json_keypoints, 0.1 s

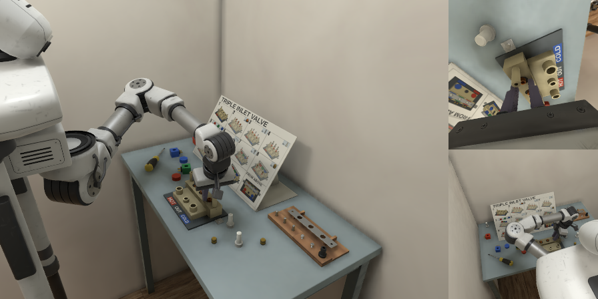R 592 -35 57, 6 37 -93, -98 18 1, 21. Base. Camera 208 -750 646, 46 75 -47, 86 -51 1
{"arm": {"points": [584.5, -79.6, 168.8, 611.9, -39.0, 57.4, 571.9, -31.8, 57.6]}, "base": [0.0, 0.0, 0.000]}

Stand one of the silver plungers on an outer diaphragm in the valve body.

{"arm": {"points": [583.6, -87.7, 190.8, 611.0, -47.2, 79.3, 570.9, -40.0, 79.6]}, "base": [-0.1, 0.2, 0.000]}
